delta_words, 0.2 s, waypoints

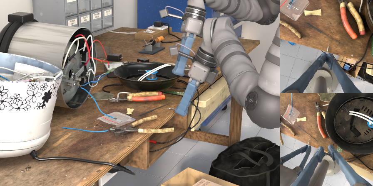R 120 392 1375, -27 94 -20, -5 19 98, 13. L 123 477 1257, -35 93 12, 34 0 94, 0. Camera 479, 0 32 95, 100 0 0

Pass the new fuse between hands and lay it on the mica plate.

R left 1 near 1 ccw 2 tipleft 1 L left 2 up 3 near 1 cw 1
